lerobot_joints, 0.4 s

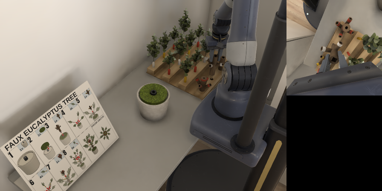R joints 50 27 116 1 37 -6, 266 -239 171, 0 0 -100, 69 72 1, 26. Torso joints 508. Base. Camera -218 965 1173, 43 -56 -71, -80 -60 -1
{"j1.pos": 49.5, "j2.pos": 27.0, "j3.pos": 116.3, "j4.pos": 0.6, "j5.pos": 36.7, "j6.pos": -6.0, "grip.pos": 24, "t1.pos": 508.4, "forward.pos": 0.0, "left.pos": 0.0, "turn_left.pos": 0.0}

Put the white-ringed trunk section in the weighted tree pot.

{"j1.pos": 33.2, "j2.pos": 12.8, "j3.pos": 118.9, "j4.pos": 0.1, "j5.pos": 48.3, "j6.pos": -8.0, "grip.pos": 0, "t1.pos": 508.4, "forward.pos": 0.1, "left.pos": -0.1, "turn_left.pos": 0.0}
